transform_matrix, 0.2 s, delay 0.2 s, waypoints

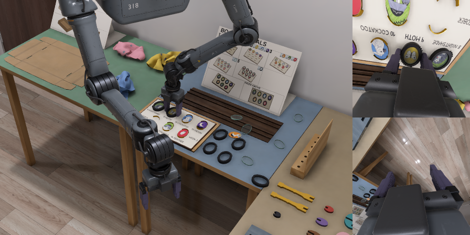R 537 -183 246, 0 0 -100, 0 -100 0, 94. L -91 150 27, 0 1 -100, -86 -50 0, 53. Base. Camera 1437 -554 1361, -70 33 -63, 43 90 0
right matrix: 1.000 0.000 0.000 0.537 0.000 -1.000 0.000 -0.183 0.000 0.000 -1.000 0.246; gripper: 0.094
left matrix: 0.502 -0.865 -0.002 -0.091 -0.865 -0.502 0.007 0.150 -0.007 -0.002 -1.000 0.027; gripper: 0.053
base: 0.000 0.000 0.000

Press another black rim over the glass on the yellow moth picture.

right matrix: 1.000 0.000 0.000 0.537 0.000 -1.000 0.000 -0.183 0.000 0.000 -1.000 0.247
left matrix: 0.499 -0.866 -0.004 -0.091 -0.866 -0.499 0.009 0.151 -0.010 -0.001 -1.000 0.027; gripper: 0.060
